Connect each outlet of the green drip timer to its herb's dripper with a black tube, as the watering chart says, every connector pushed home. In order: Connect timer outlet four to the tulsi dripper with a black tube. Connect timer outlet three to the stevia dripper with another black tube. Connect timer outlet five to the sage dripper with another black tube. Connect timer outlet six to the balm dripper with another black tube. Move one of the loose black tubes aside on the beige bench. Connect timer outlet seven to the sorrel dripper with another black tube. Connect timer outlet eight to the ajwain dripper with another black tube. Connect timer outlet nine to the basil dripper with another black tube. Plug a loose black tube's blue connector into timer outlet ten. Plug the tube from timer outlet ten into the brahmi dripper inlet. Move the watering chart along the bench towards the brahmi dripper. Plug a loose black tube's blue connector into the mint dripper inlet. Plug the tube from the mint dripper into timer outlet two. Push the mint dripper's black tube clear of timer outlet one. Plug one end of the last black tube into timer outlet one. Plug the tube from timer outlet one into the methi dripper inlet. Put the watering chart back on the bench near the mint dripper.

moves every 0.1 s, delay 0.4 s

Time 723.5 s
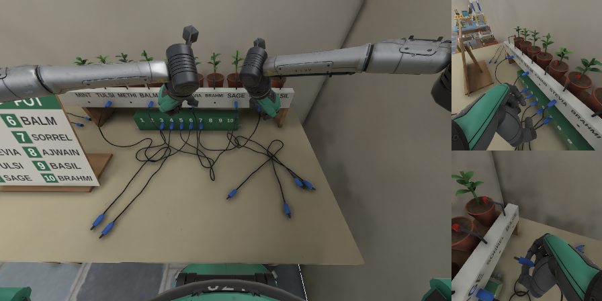C550 R529586368478587545597525499002t518534606i519556608m507545563r490543556l478542550e578516296 L466569358523583551596489475014t517473606i517432607m507456574r490460566l479461560e405524289 E500543

hold
R501499502t501509496i502491495
R502499507498500501500i501492496
R502500511t501508496m500499501
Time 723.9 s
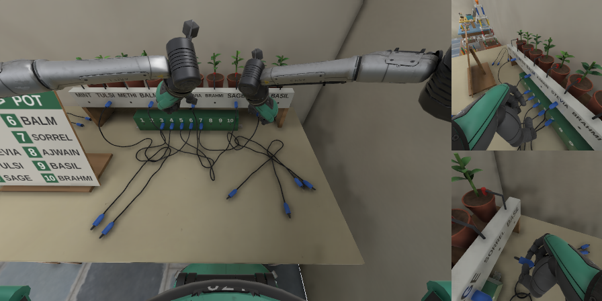C550 R529590369478587545597525500002t519534606i519556607m507545563r490543556l478542550e578518297 L466567357521583551597490477014t517473606i517432607m507456574r490460566l479461560e406523289 E500543

R502500513498500501500i501493496
R502499513498499500500t501507496
R503499513497499500500t501507497
R502499511i501494497
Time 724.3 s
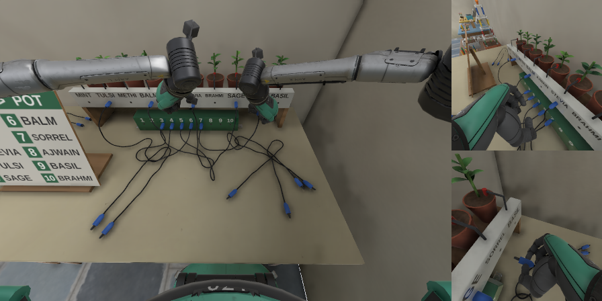C550 R530590370477587544597526499003t518534607i519556608m507546562r490544555l478542550e577518297 L466567357521583551597490477014t517473606i517432607m507456574r490460566l479461560e406523289 E500543

R501499508
R500499506
R499500505
R499499505
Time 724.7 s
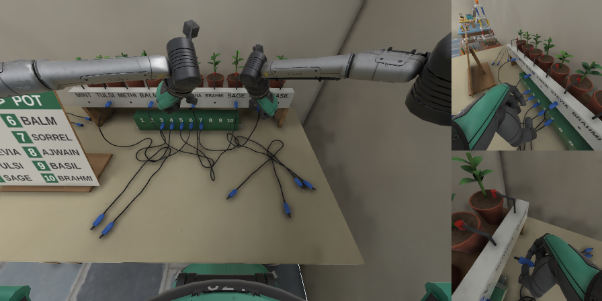C550 R531590376477589540597526499003t519533607i518557608m507545563r490544555l478542550e574520298 L466567357521583551597490477014t517473606i517432607m507456574r490460566l479461560e406523289 E500543

R499499505
R499499504
hold
Rt501508496i502492496
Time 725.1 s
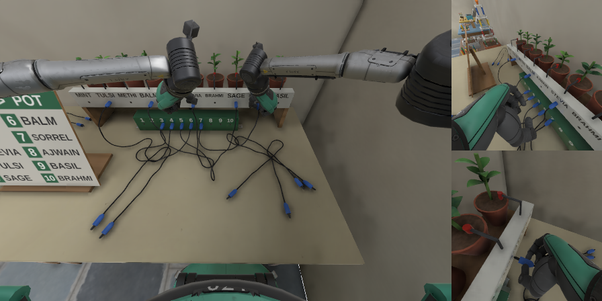C550 R531590379477589539597526499003t519533607i518557608m507545563r490544555l478542550e572521299 L466567357521583551597490477014t517473606i517432607m507456574r490460566l479461560e406523289 E500543

Rt501510495i502491495
Rt501511494i502490494
R500499503t502517491i503484490r500499501l500500501
R499499505t503522486i505480485
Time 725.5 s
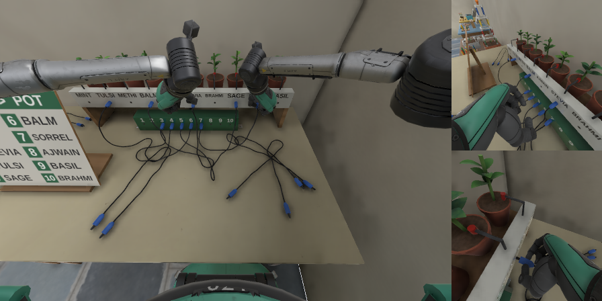C550 R530590380477589539597526499003t518533607i518557608m507545563r490544555l478542550e571521299 L466567357521583551597490477014t517473606i517432607m507456574r490460566l479461560e406523289 E500543

R499499506t503522486i505479485
R499499507
R499499508t503521487
R499498509
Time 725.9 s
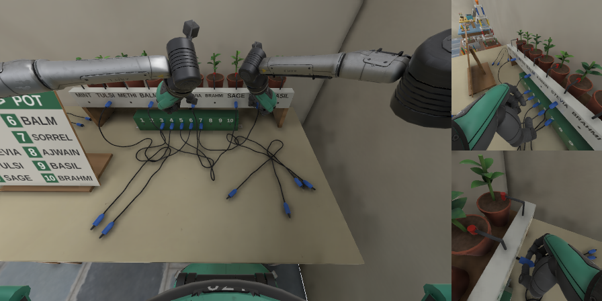C550 R530590380477589539597526499002t518534606i518557608m507545563r490543555l478542550e571521299 L466567357521583551597490477014t517473606i517432607m507456574r490460566l479461560e406523289 E500543

R499498510
R499498512
R498498511
hold
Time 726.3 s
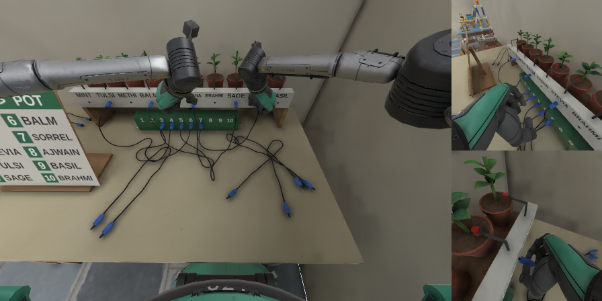C550 R530590382477589539597526498001t518535605i518557608m507545563r490543556l478542551e569522300 L466567358521583551597490477014t517473606i517432607m507456574r490460566l479461560e406523290 E500543

hold
hold
hold
hold
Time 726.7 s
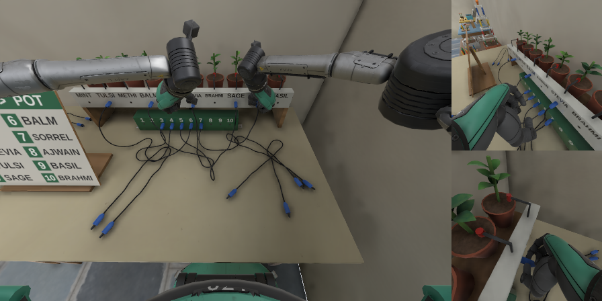C550 R530590383477589539597526498000t516536605i518558608m507545563r490543556l478542551e568522301 L466567358521583551597490477014t517473606i517432607m507456574r490460566l479461560e406523290 E500543

R499498505
R499498502
R500498499
R500498497
hold
R499498498
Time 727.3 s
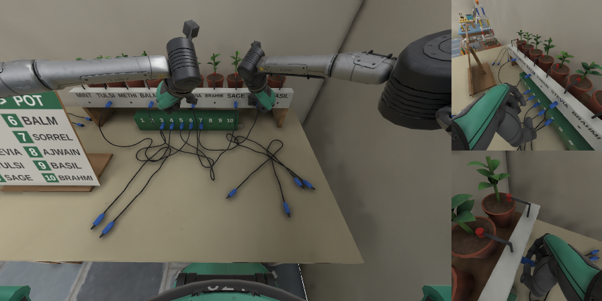C550 R530590383477589540597526498000t516536605i518558608m507545563r490543556l478542551e568522301 L466567358521583551597490477014t517473606i517432607m507456574r490460566l479461560e406523290 E500543

hold
Rt503521486
R500499499
hold
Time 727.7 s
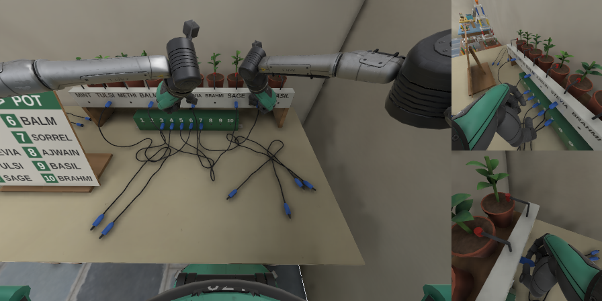C550 R530590382476589540597526499001t517536606i518557608m507545563r490543556l478542551e570522299 L466568357521584551597490477014t517473606i517432607m507456574r490460566l479461560e406523289 E500543

hold
hold
R500499499
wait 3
Rt502520487i505479486
Rt501510494i502489494
Rt500499500i500499500
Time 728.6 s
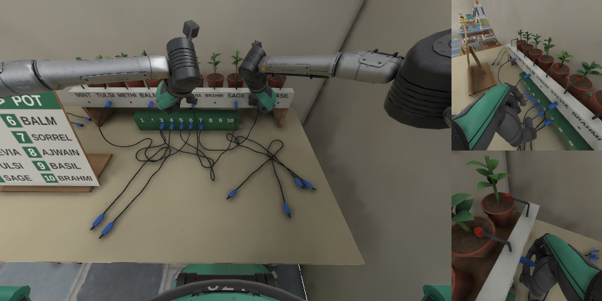C550 R530590382477589539597526499001t517535606i518557608m507545563r490543556l478542551e569522299 L466568357521584551597490477014t517473606i517432607m507456574r490460566l479461560e406523289 E500543

Ri500501500
Rt500499500i500501500
Rt500498499i500501499
Rt500497500i500502499
Rt500491500i499509499m500499505r500499504l500500502
Rt500493500i499510499m500499506l501498505
Rt500496500i499506500m500500506r500497504l500499503
Ri500501500m500500506r500499505l501498505
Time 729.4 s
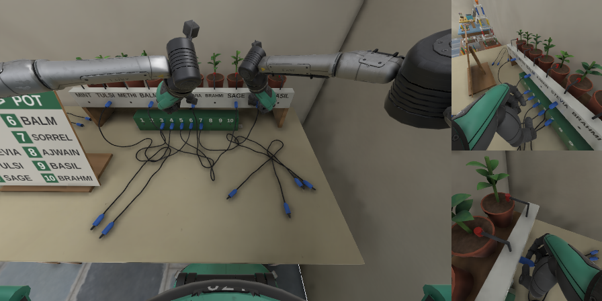C550 R530590382477589539597526499005t517533606i518560609m507545563r490543556l478542551e570522300 L466568357521583551597490477014t517473606i517432607m507456574r490460566l479461560e406523289 E500543

R501498499m500500505r500499505
R501495497i500499500m500500504
R502491495r500500502l500500502
R503487494r500500501
